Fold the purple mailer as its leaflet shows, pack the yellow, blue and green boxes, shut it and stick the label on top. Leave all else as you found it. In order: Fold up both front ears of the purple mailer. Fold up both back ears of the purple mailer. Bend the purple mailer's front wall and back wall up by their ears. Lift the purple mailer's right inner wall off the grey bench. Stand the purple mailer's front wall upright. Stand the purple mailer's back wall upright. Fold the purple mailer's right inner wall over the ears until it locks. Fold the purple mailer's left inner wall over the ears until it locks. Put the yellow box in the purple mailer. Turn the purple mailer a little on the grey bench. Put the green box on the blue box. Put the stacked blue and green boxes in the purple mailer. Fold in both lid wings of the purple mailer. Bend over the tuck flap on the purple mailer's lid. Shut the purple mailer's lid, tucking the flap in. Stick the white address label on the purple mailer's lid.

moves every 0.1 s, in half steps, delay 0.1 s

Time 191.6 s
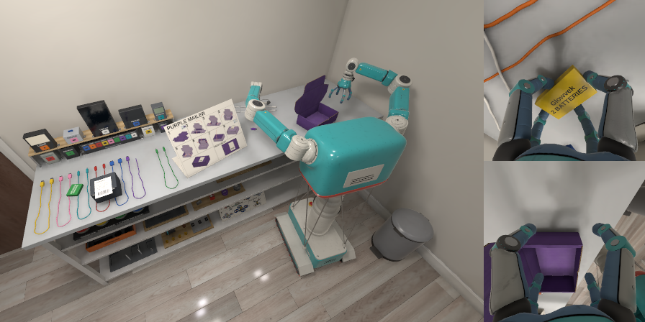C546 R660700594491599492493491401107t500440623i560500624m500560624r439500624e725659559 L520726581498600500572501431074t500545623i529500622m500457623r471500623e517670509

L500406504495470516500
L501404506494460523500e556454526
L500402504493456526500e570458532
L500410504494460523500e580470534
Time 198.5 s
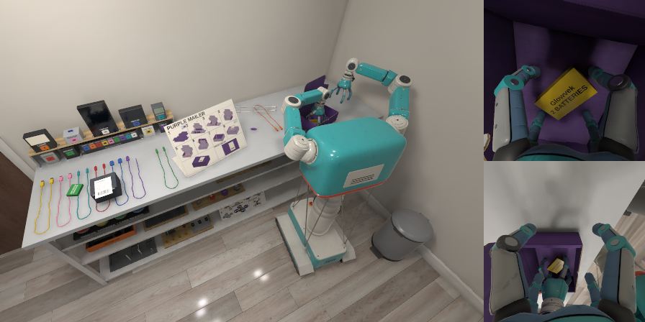C546 R660700594491599492493491401107t500440623i560500624m500560624r439500624e725659559 L623733572500600500400500491094t500554623i553500623m500446623r447500623e567675526

Rt500505500 L496430493e494460496
Ri496500500m500496500r504500500 L488420486e479450495
Rr504500500 L472422467504500498500e448450490
Rt500497500i497500500 L454436454506502495500e418462488
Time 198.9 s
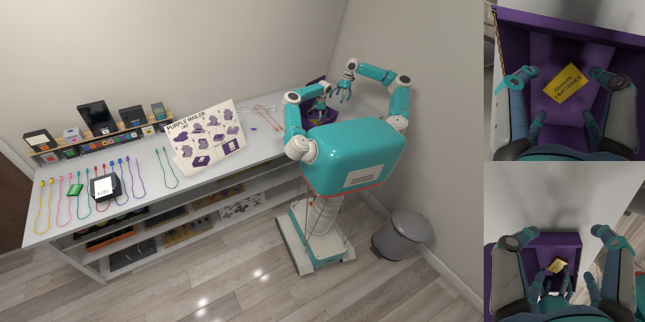C546 R660700594491599492493491401098t500445623i558500624m500556624r443500623e725659559 L622720570500600500400500491094t500554623i553500623m500446623r447500623e565666525

Rt500502500i495500500m500494500r506500500 L439464446512508487500e386480479
R500498500t500514500i479500499m500478499r521500499 L432488440518514482500e364496466
R501512506497500504500t500505500i493500500m500493500r507500500 L427510436522516478500e357512452
R505526518493502508500t500499500i503500500m500505500r496500500 L424522433525518474500
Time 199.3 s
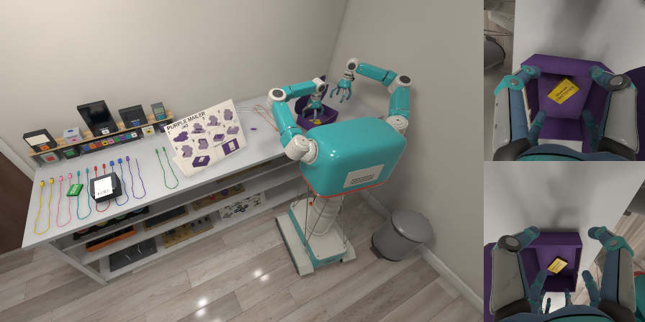C546 R660700594491599492493491401088t500448623i551500624m500549624r450500623e725659559 L610711559509599509400509497094t500554623i553500623m500446623r447500623e541661520

R507538528490502512500m500512500r489500500 L434538441519516479500
R507550532488500515500 L457552459510510488500
R508556534486500516500i504500499 L483552480504504496500
R506556530489502514500 L501542497
